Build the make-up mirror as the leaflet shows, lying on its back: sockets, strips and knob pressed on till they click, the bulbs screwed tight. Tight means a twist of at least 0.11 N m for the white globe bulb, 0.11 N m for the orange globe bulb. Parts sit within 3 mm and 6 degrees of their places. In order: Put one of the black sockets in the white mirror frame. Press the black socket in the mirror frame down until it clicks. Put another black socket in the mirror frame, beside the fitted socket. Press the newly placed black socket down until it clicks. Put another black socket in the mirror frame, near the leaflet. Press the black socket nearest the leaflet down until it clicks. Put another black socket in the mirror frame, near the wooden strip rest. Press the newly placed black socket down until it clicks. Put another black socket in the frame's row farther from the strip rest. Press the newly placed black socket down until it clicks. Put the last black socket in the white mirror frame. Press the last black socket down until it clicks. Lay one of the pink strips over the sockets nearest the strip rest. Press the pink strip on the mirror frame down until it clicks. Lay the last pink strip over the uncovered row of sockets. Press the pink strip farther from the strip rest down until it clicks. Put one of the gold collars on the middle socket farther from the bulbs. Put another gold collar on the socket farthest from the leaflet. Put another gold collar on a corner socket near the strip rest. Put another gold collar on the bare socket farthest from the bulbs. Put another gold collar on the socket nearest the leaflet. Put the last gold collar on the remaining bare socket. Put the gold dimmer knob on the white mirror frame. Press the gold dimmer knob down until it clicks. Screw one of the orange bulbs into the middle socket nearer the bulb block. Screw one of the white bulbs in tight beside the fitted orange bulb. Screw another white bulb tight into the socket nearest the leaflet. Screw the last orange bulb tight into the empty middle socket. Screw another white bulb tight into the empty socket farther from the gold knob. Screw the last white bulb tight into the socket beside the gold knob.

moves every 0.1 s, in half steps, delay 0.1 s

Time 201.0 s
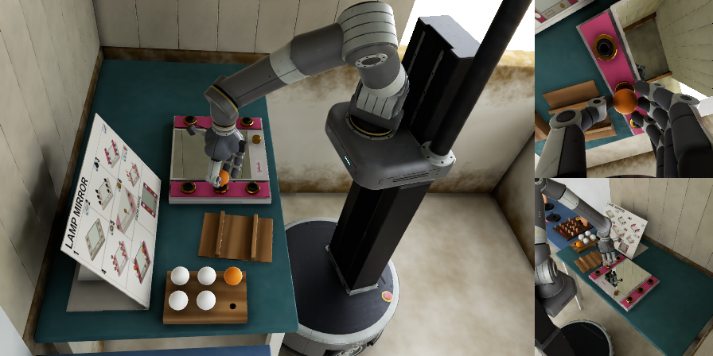C547 R493746477500600500546500589039t500471676i530526677m500533679r470525677e558610445

R500504502500610498500t500501500i500502501r500502500
R500502502500610500500t500501500
R500502502500612500500m500495499
R500504502500612500500r500501500
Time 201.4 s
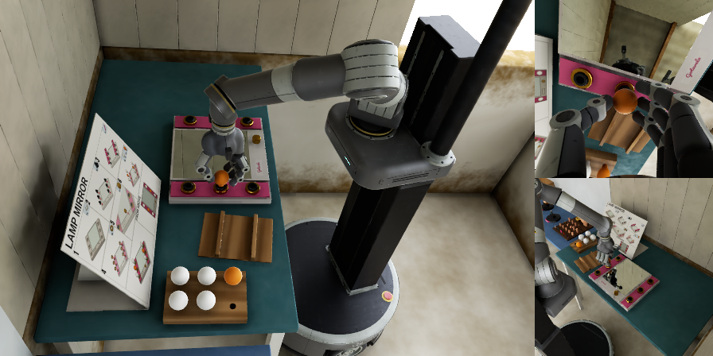C547 R493746478500600500597500523040t500470676i530527678m500533679r470528678e561621432

R500504502500612500500t500501500m500496499
R502502502500612498500t500501500m500499500
R502504502500604498500t500499500m500501500
R500504502500564500500t500498500i500502500m500503500r500502500
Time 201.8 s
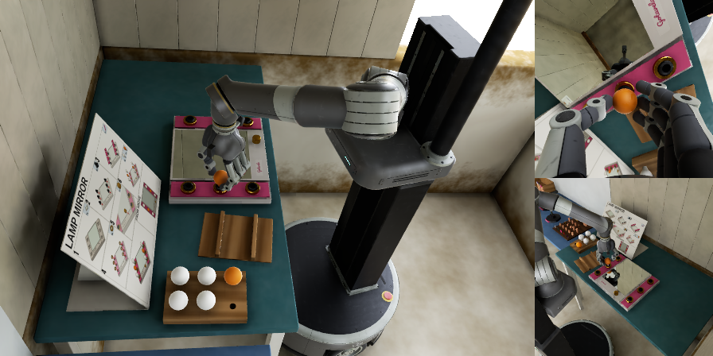C547 R493746478500600500580500440040t500469676i530528678m500533679r470528678e563635422

R500502502500522500500t500496500i500504500m500504500r500504500
R502502504t500495500i500505500m500504500r500505500
Rt500495500i500505500m500501500r500504500
Rt500497500m500499499r500503500
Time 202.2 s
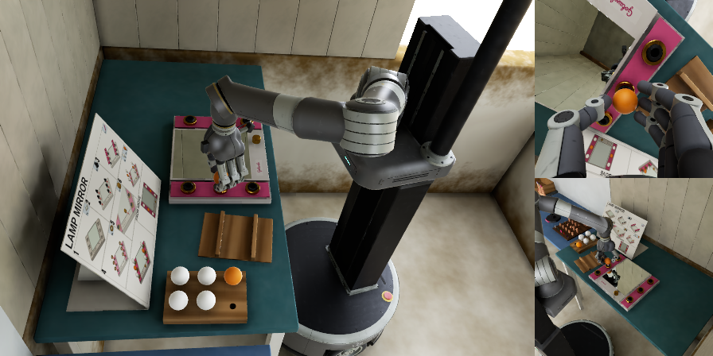C547 R493746478500600500559500420047t500466676i530531678m500536679r470531678e563641419

Rm500498499
R500500500500474500500
R500500498500428500500m500499500
R498498500500398500500
